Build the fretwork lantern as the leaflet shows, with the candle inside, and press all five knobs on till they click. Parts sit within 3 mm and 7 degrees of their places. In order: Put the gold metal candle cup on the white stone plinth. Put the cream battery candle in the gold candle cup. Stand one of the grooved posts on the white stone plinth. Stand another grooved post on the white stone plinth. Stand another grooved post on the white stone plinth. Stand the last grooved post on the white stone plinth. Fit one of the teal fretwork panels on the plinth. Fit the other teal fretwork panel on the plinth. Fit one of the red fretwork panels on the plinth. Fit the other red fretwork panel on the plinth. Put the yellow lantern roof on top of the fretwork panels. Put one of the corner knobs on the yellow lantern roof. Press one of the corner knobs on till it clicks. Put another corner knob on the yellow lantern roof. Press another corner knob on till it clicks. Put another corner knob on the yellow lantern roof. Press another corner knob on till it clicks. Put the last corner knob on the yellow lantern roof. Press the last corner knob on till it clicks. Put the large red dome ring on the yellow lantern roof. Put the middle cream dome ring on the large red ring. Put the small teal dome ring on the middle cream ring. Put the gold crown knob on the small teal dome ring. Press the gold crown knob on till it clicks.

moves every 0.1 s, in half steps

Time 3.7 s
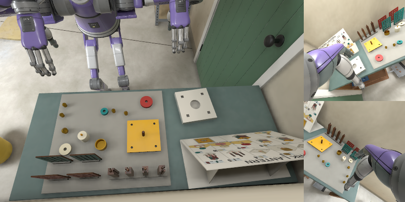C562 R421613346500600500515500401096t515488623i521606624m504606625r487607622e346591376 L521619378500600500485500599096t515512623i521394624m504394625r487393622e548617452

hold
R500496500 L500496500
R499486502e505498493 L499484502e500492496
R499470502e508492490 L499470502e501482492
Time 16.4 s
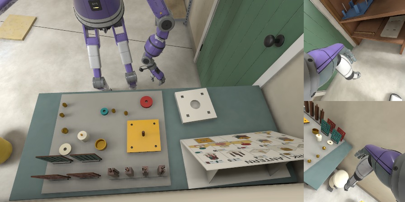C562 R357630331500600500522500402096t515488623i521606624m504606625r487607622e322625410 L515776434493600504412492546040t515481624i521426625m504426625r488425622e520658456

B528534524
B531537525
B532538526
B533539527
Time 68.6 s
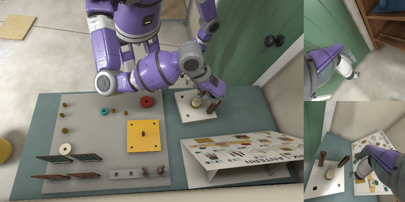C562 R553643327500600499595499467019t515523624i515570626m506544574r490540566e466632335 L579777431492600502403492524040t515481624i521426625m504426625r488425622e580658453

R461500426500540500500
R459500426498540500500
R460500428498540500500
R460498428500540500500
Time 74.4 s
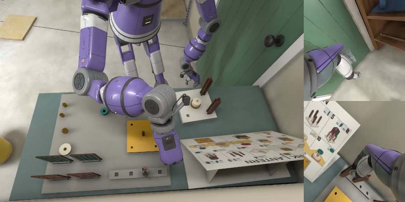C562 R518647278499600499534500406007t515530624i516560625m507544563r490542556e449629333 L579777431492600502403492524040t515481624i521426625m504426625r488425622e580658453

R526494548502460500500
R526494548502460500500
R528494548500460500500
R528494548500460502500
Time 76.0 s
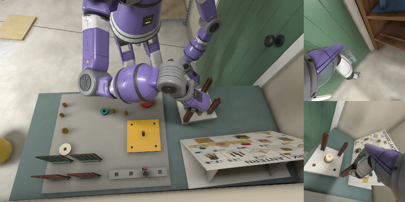C562 R540645318499600499600501493007t515530624i516560625m507544563r490542556e453631334 L579777431492600502403492524040t515481624i521426625m504426625r488425622e580658453

R522508543500464502500
R522512539502468500500
R518518531502478500500
R512522522500490500500
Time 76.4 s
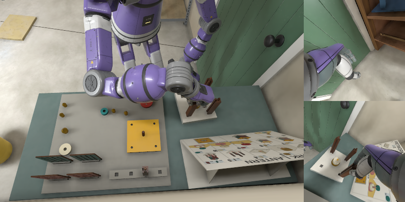C562 R544648326498600499599502513007t515530624i516560625m507544563r490542556e457632334 L579777431492600502403492524040t515481624i521426625m504426625r488425622e580658453

R507516513500496500500
R503508506
hold
R500502500
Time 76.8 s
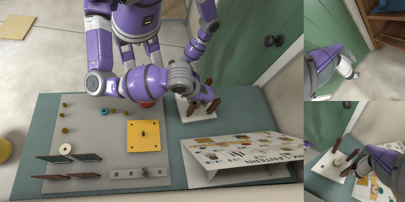C562 R545650327498600499599502514007t515530624i516560625m507544563r490542556e457633335 L579776431492600502403492524040t515481624i521426625m504426625r488425622e580658453

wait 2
R500500500
R502502500
R502506502
R502508502
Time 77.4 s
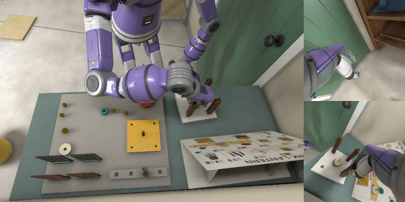C562 R545651327498600499599502514007t515530624i516560625m507544563r490542556e457633335 L579777431492600502403492524040t515481624i521426625m504426625r488425622e580658453

R500506500
R500506500
R500506500
R500506500
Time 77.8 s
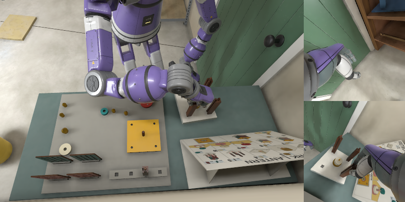C562 R545652327498600499599502514007t515530624i516560625m507544563r490542556e457634336 L579777431492600502403492524040t515481624i521426625m504426625r488425622e580658453

R500506500
R500508500
R500510500
R500510500
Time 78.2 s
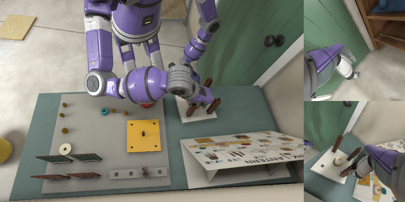C562 R545654327498600499599502514007t515530624i516560625m507544563r490542556e457635336 L579777431492600502403492524040t515481624i521426625m504426625r488425622e580658453

R500510500
R500508500
hold
hold
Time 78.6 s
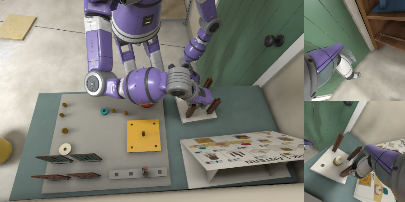C562 R545655327498600499599502514007t515530624i516560625m507545563r490543556e457635337 L579776431492600502403492524040t515481624i521426625m504426625r488425622e580658453

Rt502510498i502490497m500501500r500501500
Rt501504499i501496499
Rt500499500i500501500m500499500r500499500
Rm500499500r500499500
Rt500499500i500502500
Rt500498500i499502500
Rt500495500i499505500m500500501
Rt500494500i499507500m500500502r500499505
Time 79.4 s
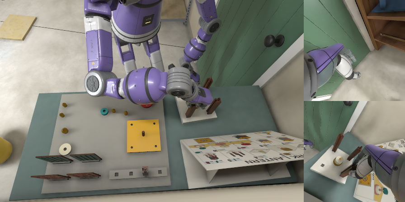C562 R545655327498600499599502514013t515526624i515564625m507544563r490542556e457635337 L579777431492600502403492524040t515481624i521426625m504426625r488425622e580658453

Rt500497500m500499506r500498507
Rm499500506r500499507
Rm499500506r500500505
R500478500i500501500m500500505r500500503
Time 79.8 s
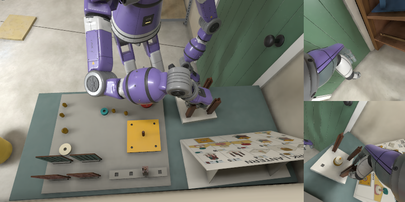C562 R545655327498600499599502514019t515523624i515570625m506543570r490540564e457635337 L579777431492600502403492524040t515481624i521426625m504426625r488425622e580658453

R498454500r500500502
R492444489500508500500
R483452477500520500500m500500502
R472468463500530500500
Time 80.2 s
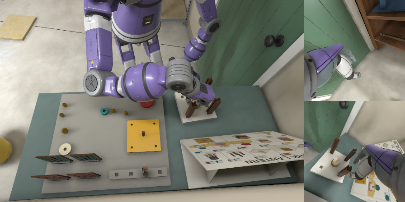C562 R544645325498600499600502507019t515523624i515571625m507543573r490540566e457631334 L579777431492600502403492524040t515481624i521426625m504426625r488425622e580658453

R465484456500536500500
R462494452500540500500
R463498454500538500500
R462498450500538498500
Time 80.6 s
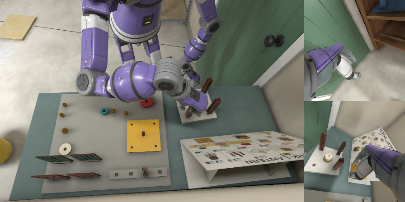C562 R536643315498600500598502480019t515523624i515571625m507543574r490540566e450630334 L579777431492600502403492524040t515481624i521426625m504426625r488425622e580658453

R464498450500540498500
R464498452500538500500
R462500452498538500500
R462500452498538500500
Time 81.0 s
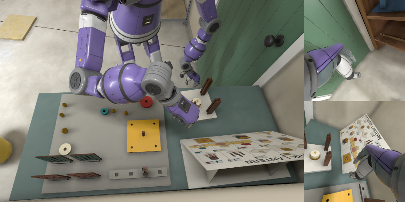C562 R528643305499600500589501454019t515523624i515571625m507543574r490540566e445630334 L579777431492600502403492524040t515481624i521426625m504426625r488425622e580658453

R462498452500540500500e478492500
R462498452500540500500
R464500452498538500500
R462502450500538500500
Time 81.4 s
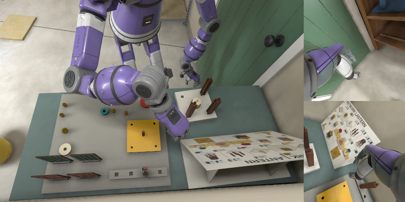C562 R520643295499600500572500431019t515523624i515571625m507543574r490540566e441629334 L579776431492600502403492524040t515481624i521426625m504426625r488425622e580658453

R462500450500538500500
R462500452500540500500
R465498454498538500500
R464498452498540500500
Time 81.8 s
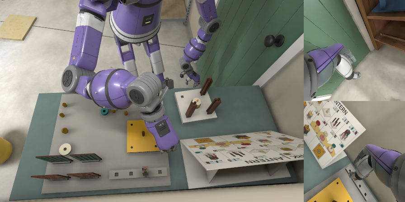C562 R513643285500600500550500414019t515523624i515571625m507543574r490540566e439628334 L578777431492600502403492524040t515481624i521426625m504426625r488425622e580658453

R462500450498540500500
R462500452500538500500
R464500452500538500500
R467500455500536500500
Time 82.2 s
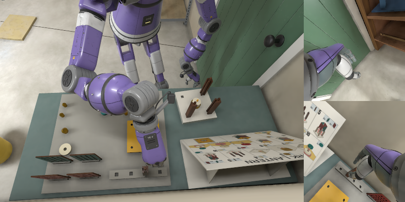C562 R505643275500600500524500403019t515523624i515571625m507543574r490540566e440627333 L579776431492600502403492524040t515481624i521426625m504426625r488425622e580658453

R470500459498532500500
R470500463498522500500
R473500466498512500500
R484500479
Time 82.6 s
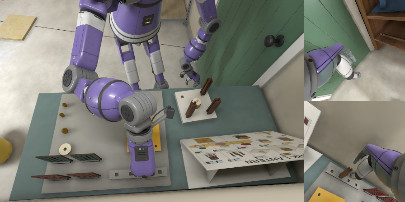C562 R499643267500600500507500400019t515523624i515571625m507543574r490540566e441626332 L579777431492600502403492524040t515481624i521426625m504426625r488425622e580658453

R494500491
R500500500500500500500
hold
R500502500i500499500
R500512500
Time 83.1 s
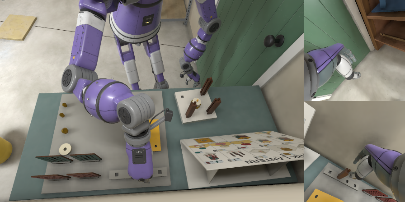C562 R498643266500600500507500400019t515523624i515571625m507543574r490540566e441625332 L579776431492600502403492524040t515481624i521426625m504426625r488425622e580658453

R500524500
R500534500
R500540500
R500540500
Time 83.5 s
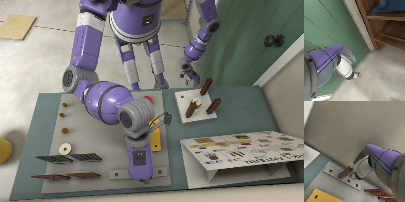C562 R498649266500600500507500400018t515523624i515570626m507543574r490540566e440628334 L579777431492600502403492524040t515481624i521426625m504426625r488425622e580658453

R500536500
R500528500e493504503
R500522502502500500500e494502503
R500510500
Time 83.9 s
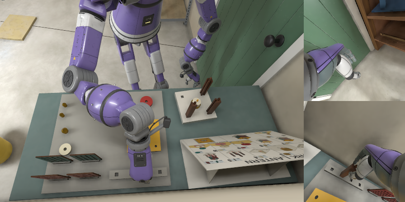C562 R498655266500600500507500400018t515523624i515570626m507543574r490540566e439630335 L579776431492600502403492524040t515481624i521426625m504426625r488425622e580658453

hold
hold
hold
Rt500504500i500495500
Ri500494500
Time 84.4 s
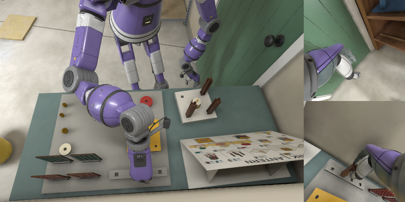C562 R498656266500600501507501400015t515525624i515568626m507543574r490540566e440630335 L579777431492600502403492524040t515481624i521426625m504426625r488425622e580658453

Rt500504500i500494500
Rt500504500i501494500
Ri501494500
Rt500503500i501494500
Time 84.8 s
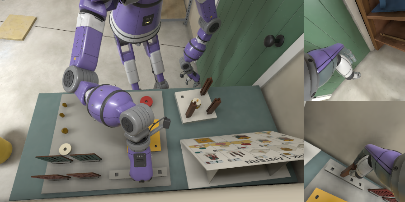C562 R498656266500600501507501400009t515529624i516561626m507543575r490540566e440630335 L579777431492600502403492524040t515481624i521426625m504426625r488425622e580658453

Rt500501500i500497499
Rt500507498i500493497m500500498r500500499
Rt501512497i502489496m500500497r500500497
Rt501513496i502489496m500500497
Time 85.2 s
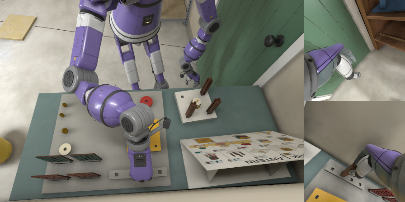C562 R498656266500600501507501400007t515530624i516560625m507543572r490541564e440630335 L579777431492600502403492524040t515481624i521426625m504426625r488425622e580658453

R500498500t501513496i502488496m500500497r500500497
R500492500m500500497r500500497
R500482500m500500497
R500470500m500500497r500501497
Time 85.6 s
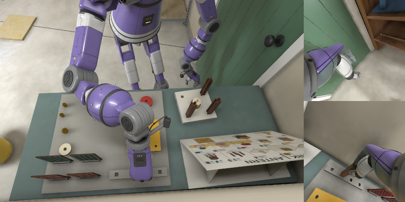C562 R498653266500600501507501400007t515530624i516560625m507543569r490541560e440629335 L579777431492600502403492524040t515481624i521426625m504426625r488425622e580658453

R500468500
R500480500m500500497r500501497
hold
Rm500500497r500501498
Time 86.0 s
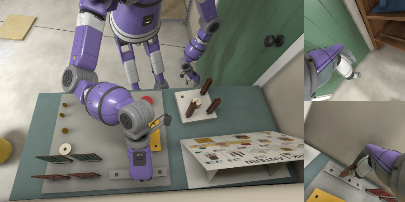C562 R498650266500600501507501400007t515530624i516560625m507544566r490542557e440628334 L579777431492600502403492524040t515481624i521426625m504426625r488425622e580658453

hold
R503498507500498500500
R511492524500492500500m500501499r500501499
R521488543500482500500
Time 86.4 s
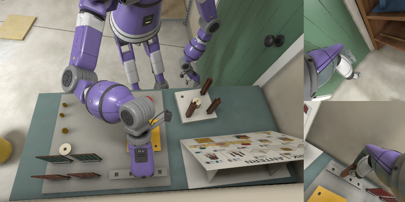C562 R499649269500600500511500401007t515530624i516560625m507544564r490543556e440628334 L579777431492600502403492524040t515481624i521426625m504426625r488425622e580658453

R527488556500472500500
R531490565500464500500
R533492567500460500500
R534494569500460500500
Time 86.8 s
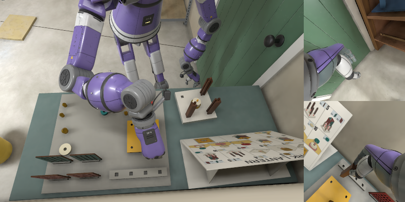C562 R506647282500600500536500407007t515530624i516560625m507545563r490543555e436630336 L579776431492600502403492524040t515481624i521426625m504426625r488425622e580658453

R534494571502460500500
R534494569502460502500
R533496567502460502500
R536496570502458500500
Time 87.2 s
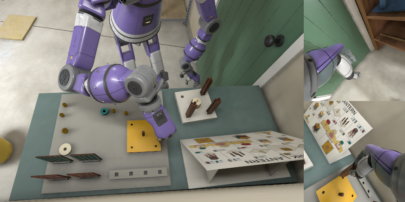C562 R513646297499600500561501421007t515530624i516560625m507545563r490543555e435631337 L579777431492600502403492524040t515481624i521426625m504426625r488425622e580658453

R534496569502460500500e498500500
R534496571500460500500
R534496569500460500500
R536498568502460500500
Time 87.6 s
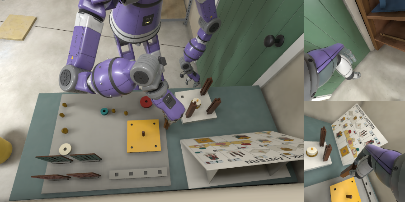C562 R520645311499600500581501442007t515530624i516560625m507545563r490543555e435632338 L579776431492600502403492524040t515481624i521426625m504426625r488425622e580658453

R536498568502460500500
R534498569502460500500
R534498569500460500500
R534500569500460500500
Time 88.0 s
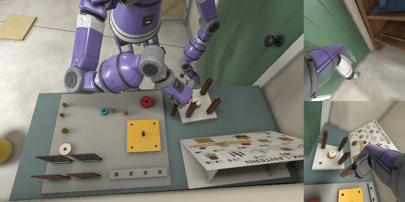C562 R527645326499600499595501468007t515530624i516560625m507545563r490543555e439633337 L579776431492600502403492524040t515481624i521426625m504426625r488425622e580658453

R534500571502460500500
R534502569502460500500t502513497m500501499
R534504569500460500500
R533508565500462500500
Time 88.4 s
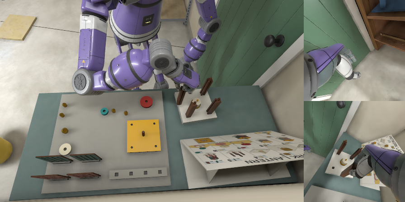C562 R534645340499600499600501496008t515530624i516560625m507545562r490543555e446634337 L579776431492600502403492524040t515481624i521426625m504426625r488425622e580658453

R531512563502464500500
R527514554502470500500
R519518537500482500500
R513520524500492500500
